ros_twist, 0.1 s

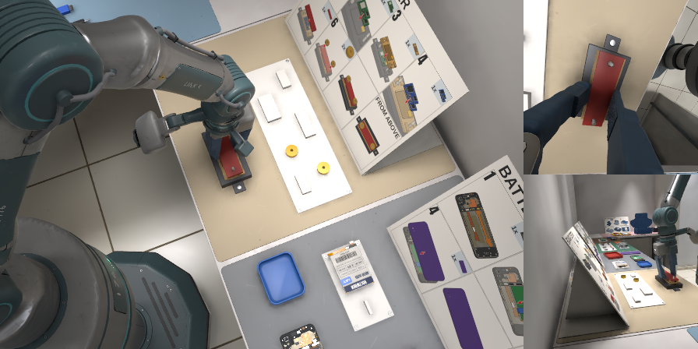R 473 125 44, -16 3 -99, -98 11 16, 33. Camera 380 -287 1033, 14 30 -94, 88 -47 -2

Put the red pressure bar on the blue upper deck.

twist: {linear: {x: 0.000, y: 0.000, z: 0.000}, angular: {x: 0.00, y: 0.00, z: 0.00}}
gripper: {position: 0.048}
